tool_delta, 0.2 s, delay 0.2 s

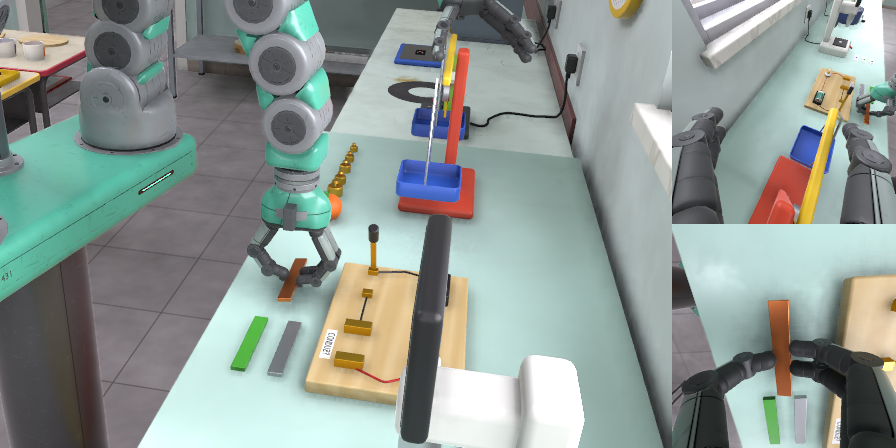R -32 556 911, 0 100 0, 99 0 -17, 12, tips 0 -16 130, 12 13 130, -12 13 131. L 244 291 1185, 20 58 -79, -97 2 -23, 126, tips 0 75 145, 12 -74 147, -12 -74 147. Camera 574, 2 45 89, 100 -5 0

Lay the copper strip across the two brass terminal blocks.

R459511463500500500488t500512492i500491495m500491496 L500500500
